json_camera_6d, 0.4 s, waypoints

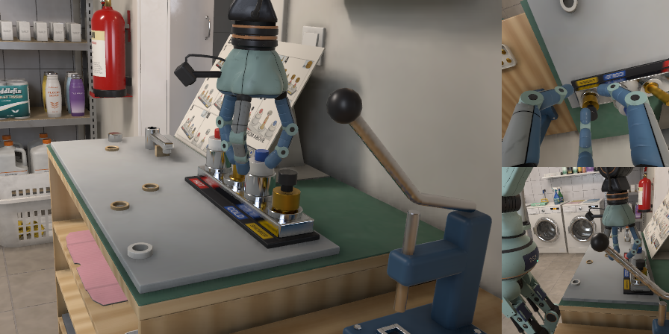R -2 -12 726, -4 96 29, 28 -26 92, 42, tips 0 -29 146, 25 15 147, -26 15 147. Base. Camera 325, 5 -96 -28
{"arm": {"position": [-0.002, -0.012, 0.726], "rotation": [-0.959, -0.118, 0.259, 0.281, -0.263, 0.923], "gripper": 0.042, "thumb": [0.000, -0.029, 0.146], "index": [0.025, 0.015, 0.147], "middle": [-0.026, 0.015, 0.147]}, "base": [0.000, 0.000, 0.000]}

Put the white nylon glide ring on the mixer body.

{"arm": {"position": [-0.135, 0.072, 0.685], "rotation": [-0.959, -0.120, 0.258, 0.281, -0.262, 0.923], "gripper": 0.043, "thumb": [0.000, -0.029, 0.147], "index": [0.025, 0.015, 0.147], "middle": [-0.026, 0.015, 0.147]}, "base": [0.000, 0.000, 0.000]}
